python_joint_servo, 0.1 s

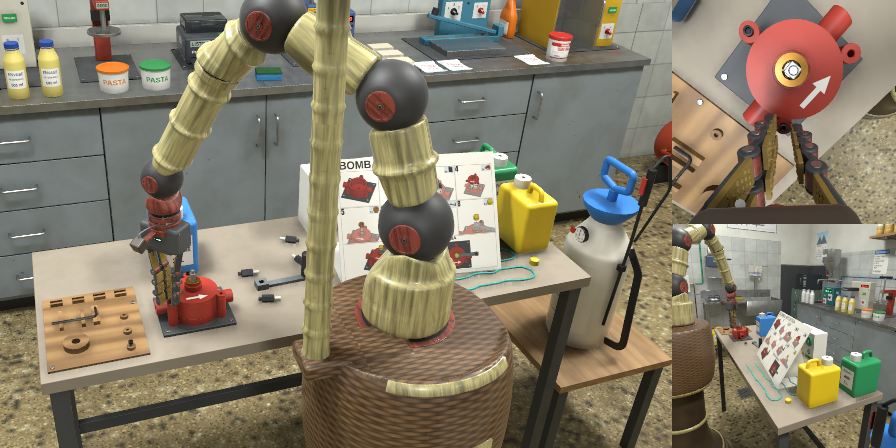R joints -47 17 40 94 0 29 92, 381 379 83, 0 0 -100, -70 -71 0, 15. Torso joints 295. Base. Camera -930 528 1012, 81 -32 -50, -33 -94 6
arm.servo_j([-0.824, 0.288, 0.696, 1.646, 0.001, 0.509, 1.602])
arm.gripper.move(0.015)
torso.move(0.295)
base.move(0.000, 0.000, 0.000)

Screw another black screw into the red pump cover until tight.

arm.servo_j([-0.822, 0.282, 0.699, 1.653, 0.002, 0.507, 1.051])
